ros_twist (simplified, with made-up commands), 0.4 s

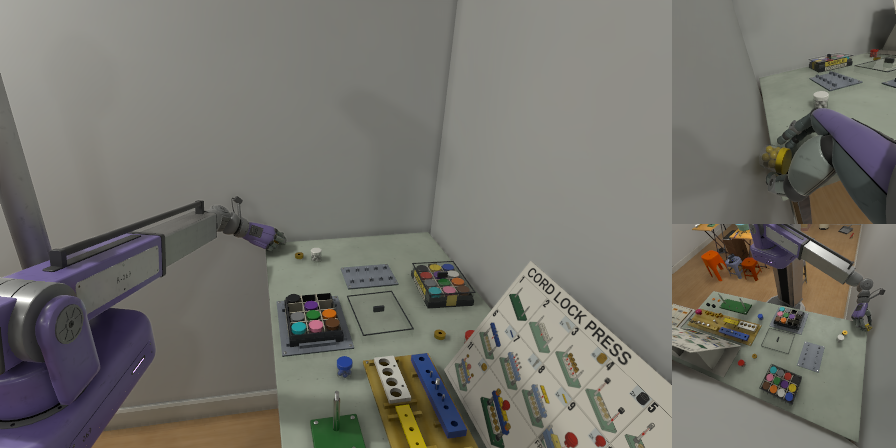R 202 882 823, 18 71 -68, 97 -24 1, 42, tips 15 19 122, 24 76 123, 6 76 123, -8 31 78, -18 32 70. Base. Camera 574 -462 1539, -11 90 -43, 99 13 1

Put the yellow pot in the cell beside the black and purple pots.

twist: {linear: {x: 0.000, y: 0.000, z: 0.000}, angular: {x: 0.00, y: 0.00, z: 0.00}}
gripper: {position: 0.028}
thumb: {thumb_x: 0.003, thumb_y: -0.001, thumb_z: 0.000}
index: {index_x: 0.000, index_y: -0.010, index_z: 0.000}
middle: {middle_x: 0.000, middle_y: -0.015, middle_z: 0.000}
ring: {ring_x: 0.000, ring_y: 0.000, ring_z: 0.000}
little: {little_x: 0.000, little_y: 0.000, little_z: 0.000}
cmd_vel: {linear: {x: 0.000, y: 0.000}, angular: {z: 0.000}}
